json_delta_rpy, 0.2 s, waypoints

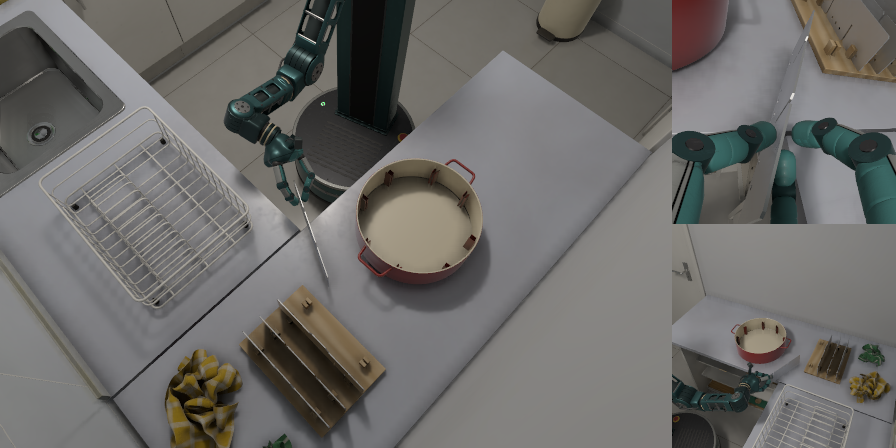R 632 142 64, 60 66 -45, 70 -71 -9, 14, tips 0 -16 152, 14 8 153, -13 8 152. Base. Camera 1039 472 1115, -34 -19 -92, -46 89 -1

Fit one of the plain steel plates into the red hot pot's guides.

{"arm": {"position": {"x": 27.1, "y": 28.6, "z": 0.6}, "rotation": {"roll": -11.1, "pitch": 7.3, "yaw": 0.6}, "thumb": {"thumb_x": 0.0, "thumb_y": -0.4, "thumb_z": -0.1}, "index": {"index_x": -0.2, "index_y": -0.1, "index_z": 0.0}, "middle": {"middle_x": -0.2, "middle_y": -0.2, "middle_z": -0.2}}, "base": {"forward": 0.7, "left": 0.0, "turn_left": 0.0}}
